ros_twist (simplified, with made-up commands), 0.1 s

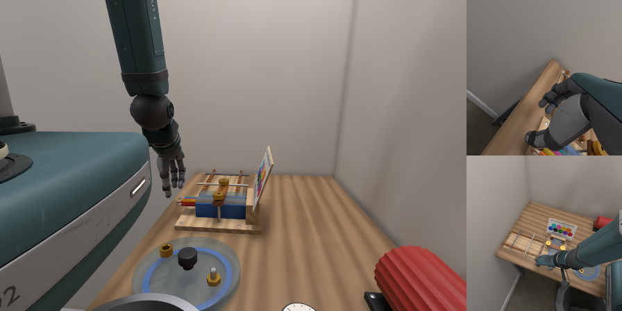R 71 462 948, 0 0 -100, 6 100 0, 44, tips 15 17 124, 21 76 125, 4 76 125. Base. Camera 256 -100 1184, -4 97 -25, 100 5 0

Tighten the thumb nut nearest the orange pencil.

twist: {linear: {x: 0.005, y: 0.001, z: -0.058}, angular: {x: -0.02, y: 0.04, z: 0.02}}
gripper: {position: 0.044}
thumb: {thumb_x: 0.000, thumb_y: 0.000, thumb_z: 0.000}
index: {index_x: 0.000, index_y: 0.000, index_z: 0.000}
middle: {middle_x: 0.000, middle_y: 0.000, middle_z: 0.000}
cmd_vel: {linear: {x: 0.000, y: 0.000}, angular: {z: 0.00}}
